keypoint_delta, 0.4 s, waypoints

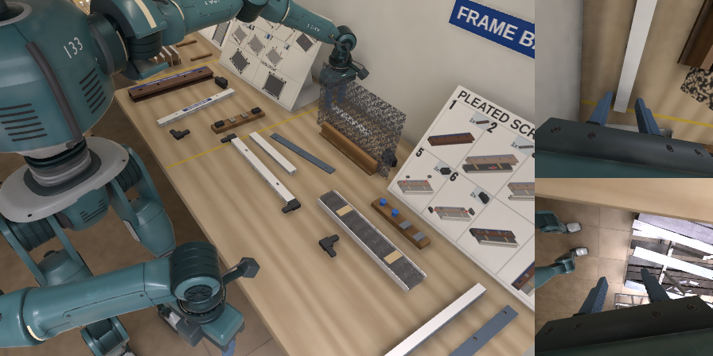R -88 639 264, 1 100 -1, 81 -1 -59, 58. L 220 693 1058, 0 100 0, -84 0 -54, 40. Base. Camera 1577, 0 70 71, 100 -1 0

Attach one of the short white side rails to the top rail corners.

R500500500 L501518501500501500500501500 B500500500
